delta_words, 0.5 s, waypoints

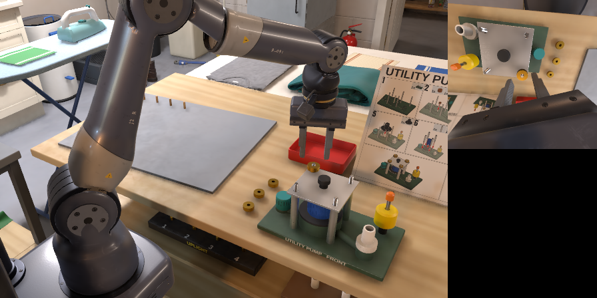R 179 484 755, 0 100 0, -98 0 21, 40. Base. Camera 651, -2 53 85, 100 4 0

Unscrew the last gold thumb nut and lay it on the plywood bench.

R right 1 down 36 away 1 tipaway 0 B500500500
